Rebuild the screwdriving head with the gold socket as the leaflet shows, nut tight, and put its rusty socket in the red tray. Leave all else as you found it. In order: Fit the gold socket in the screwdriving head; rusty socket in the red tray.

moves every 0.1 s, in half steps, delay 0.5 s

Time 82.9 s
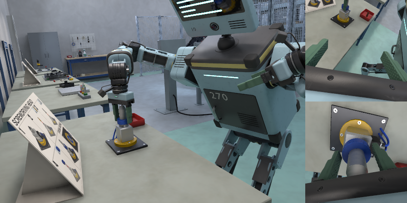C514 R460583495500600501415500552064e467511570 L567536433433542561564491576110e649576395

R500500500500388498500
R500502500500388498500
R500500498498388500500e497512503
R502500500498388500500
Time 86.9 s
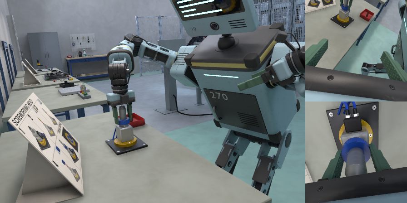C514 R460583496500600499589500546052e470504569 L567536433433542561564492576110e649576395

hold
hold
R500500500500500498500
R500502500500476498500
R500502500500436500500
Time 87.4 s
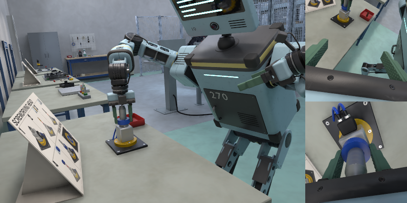C514 R460583496500600499596500528052e470503568 L567536433433542561564492576110e649576395

R500500500498406500500e492520506
R500498500498396500500
R500500502500396500500
R500500500500396500500e493518504
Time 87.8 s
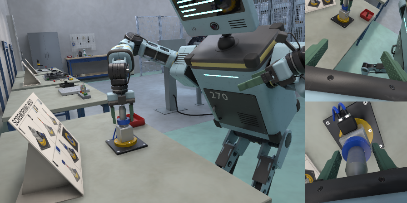C514 R460583495500600500596500527064e471502567 L567536433433542561564491576110e649576395

R500500500500396500500
R500502500500396500500
R500500500500396500500e495516505
R500500500500396500500
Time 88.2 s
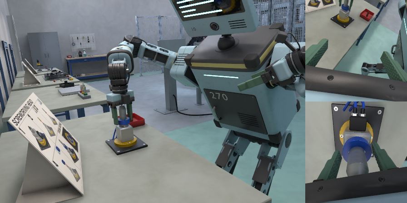C514 R460583495500600500564500577064e469506569 L567536433433542561564491576110e649576395

R500500500499394498500
R500500500500396498500e495516505
R500500500500396500500
R500500500498396500500
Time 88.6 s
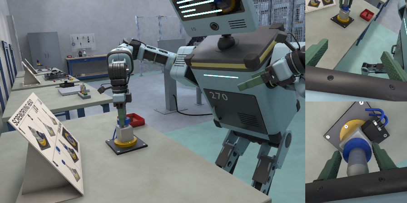C514 R460583495500600500491500600064e468509570 L567536433433542561564491576110e649576395

R500500500498396500500e496514507
R500502500500396500500
R500500500500396500500
R500500500500394500500e497512503
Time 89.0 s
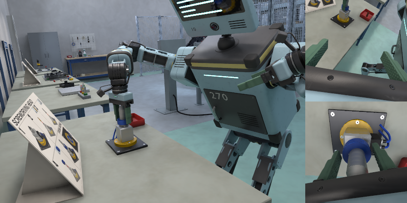C514 R460583495500600500424500565064e467512570 L567536433433542561564491576110e649576395

R500500500500394500500
R500500500500396498500
R500500500500396498500e497512503
R500500500500396500500
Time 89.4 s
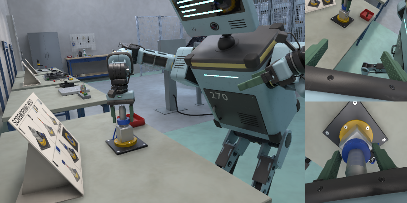C514 R460583495500600500400500493064e466515571 L567536433433542561564491576110e649576395

R500500500500396500500
R500500500498396500500e498510501
R500502500500418498500
R500502500500460500500
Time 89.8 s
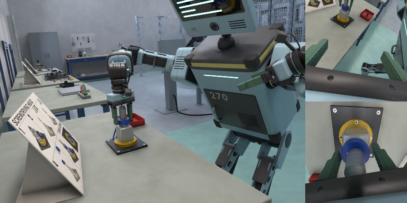C514 R460583495500600500434500424064e466516572 L567536433433542561564491576110e649576395

R500498500500490500500
R500498500
R500500500500500500460
R500500500500500500460
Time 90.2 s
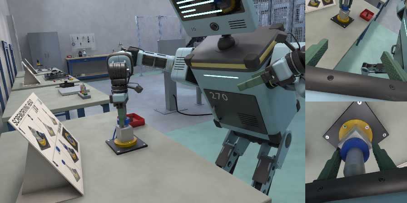C514 R460583495500600500507500400064e465519572 L567536433433542561564491576110e649576395

R500500500500500500460
R500500498500500500490
R500500498500524500490
R500500498500568500490e500498498
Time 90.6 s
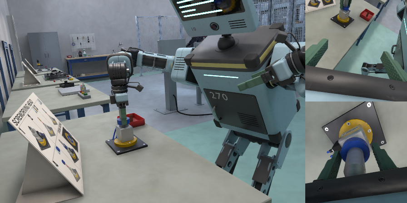C514 R460583495500600500524500403064e465519572 L567536433433542561564491576110e649576395

R501500496500598500500
R501500496500608500500e501494496
R501500496500610502500
R499500496500610502500
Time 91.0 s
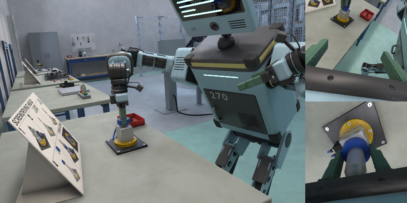C514 R460583496500600500524500403052e465519572 L567536433433542561564491576110e649576395

R499500496502610500500e501492494
R499500496502610500500
R499500496500610500500
R499500496500610502500e503488495
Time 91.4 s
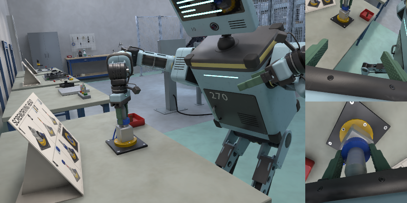C514 R460583496500600500473500404052e465518572 L567536433433542561564492576110e649576395

R499500496501610502500
R499500496501608502500e502490490
R497500495500610502500
R497500495500610502500
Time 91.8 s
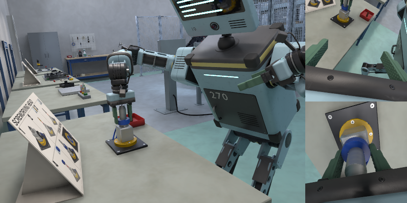C514 R460583496500600500407500462052e466516572 L567536433433542561564492576110e649576395

R497500495501610502500e503488495
R497500495501610502500
R497500495501610502500
R497500495501610502500e504486491
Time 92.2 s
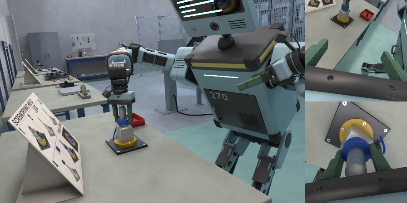C514 R460583496501600500409500541052e467513571 L567536433433542561564492576110e649576395

R497500497503584503500
R497500497504542501500
R497500497502512500500
hold
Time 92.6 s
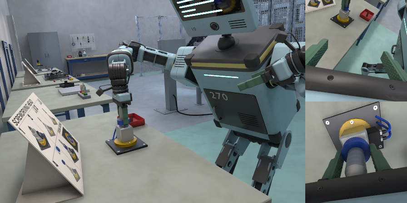C514 R460583496501600500457501590052e467511571 L567536433433542561564492576110e649576395

R497500497502502500500
hold
hold
R497500497502524500500
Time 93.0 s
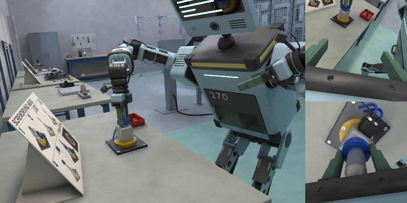C514 R460583496500600499523501597052e468509570 L567536433433542561564492576110e649576395

R497500497502546500500
R497500497502556500500
R497500497502558500500
R497500497502558500500e502494490
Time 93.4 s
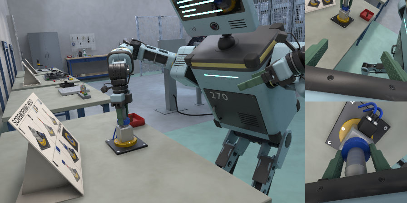C514 R460583496500600499525501597052e468508570 L567536433433542561564492576110e649576395

R497500497502556500500
R497500497502558499500
R499500498502562499500
R499498498502564500500e504490493
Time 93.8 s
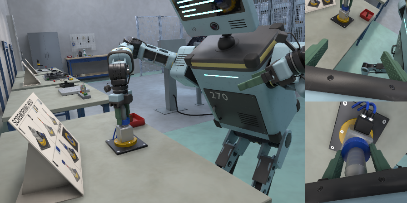C514 R460583496500600499549501587052e469507570 L567536433433542561564492576110e649576395

R499498498500560500490
R498500500500540500490
R498500500500518500490
hold
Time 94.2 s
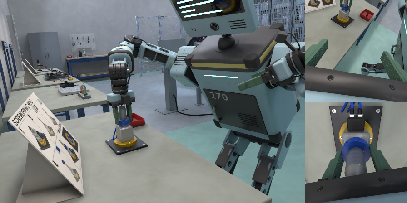C514 R460583496500600499578500562052e470505569 L567536433433542561564492576110e649576395

hold
hold
R498500500500502500500
hold
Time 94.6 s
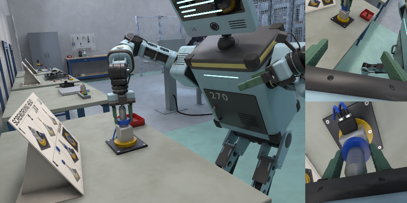C514 R460583495500600500595500530053e470503568 L567536433433542561564492576110e649576395

hold
R498500500500518500500
R498500500500530500500
R499500498500526500500
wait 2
R498500500
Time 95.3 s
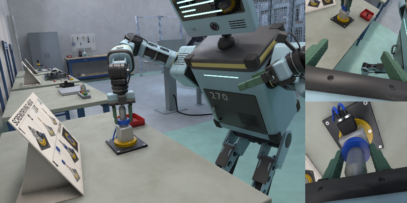C514 R460583495500600500596500527052e470503568 L567536433433542561564491576110e649576395

R498500500500504500527
hold
hold
hold
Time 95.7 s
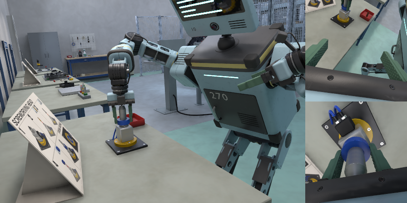C514 R460583495500600500599500515053e471502567 L567536433433542561564491576110e649576395

R500496500
R500480500
R500460500
R500436500e509482513
